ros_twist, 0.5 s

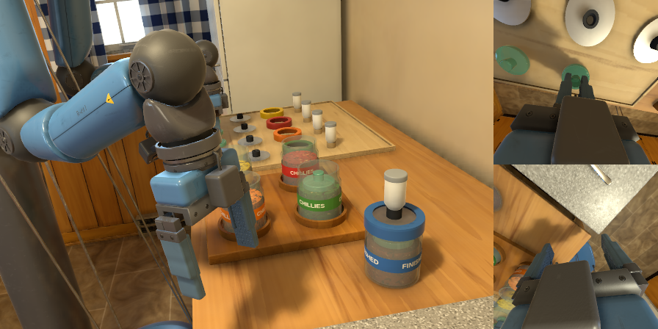R 370 -430 125, 11 -8 -99, -60 -80 0, 94. L 330 258 44, 0 -1 -100, 17 -99 1, 18. Base. Camera 416 -826 410, -1 92 -39, 99 -4 -10

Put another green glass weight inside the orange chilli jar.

right_twist: {linear: {x: 0.000, y: 0.000, z: 0.000}, angular: {x: 0.00, y: 0.00, z: 0.00}}
right_gripper: {position: 0.094}
left_twist: {linear: {x: 0.024, y: -0.164, z: 0.115}, angular: {x: 0.00, y: -0.09, z: -0.39}}
left_gripper: {position: 0.009}
cmd_vel: {linear: {x: 0.000, y: 0.000}, angular: {z: 0.000}}
